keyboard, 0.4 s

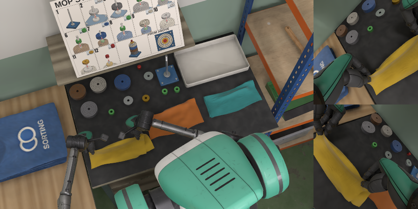R -153 1653 595, 9 95 -29, -58 28 76, 0, tips 13 38 125, 16 54 126, 3 51 126, -12 47 122, -27 49 109. L -336 1652 536, 10 95 -30, 16 -31 -94, 0, tips 14 -37 126, 20 -50 125, 4 -49 125, -13 -47 122, -28 -49 109. Base. Camera 1709, -4 91 41, 100 4 0

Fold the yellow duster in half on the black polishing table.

R> a6 f11 w17 L> a5 f12 w18
